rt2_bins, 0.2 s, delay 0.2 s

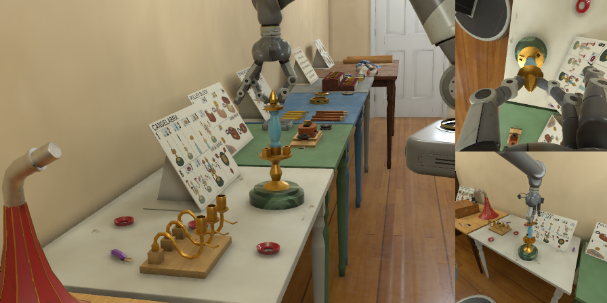R 612 2 1125, 0 0 -100, 86 51 0, 22, tips 0 -25 176, 30 103 173, 0 20 178, -30 103 174. Base. Camera -290 1431 1374, 59 -78 -24, -80 -59 -5

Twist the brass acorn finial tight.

0 128 128 129 128 128 50 243 128 128 128 128 127 129 128 128 128 128 128 128 128 128 128
